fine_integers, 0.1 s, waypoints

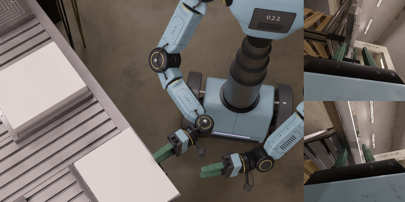R 577 -322 12, 71 -70 1, -2 0 100, 46. L 601 -154 14, 39 -92 0, 0 0 100, 50. Camera 1123 -232 1568, -44 -8 -89, -17 99 -1
57699,-32217,1198,14770,6000,6338,4597,60146,-15378,1416,15434,3127,3113,5000

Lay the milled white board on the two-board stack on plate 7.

58895,-33324,1201,14797,6035,6204,4597,60135,-15373,1505,15373,3059,3084,5000
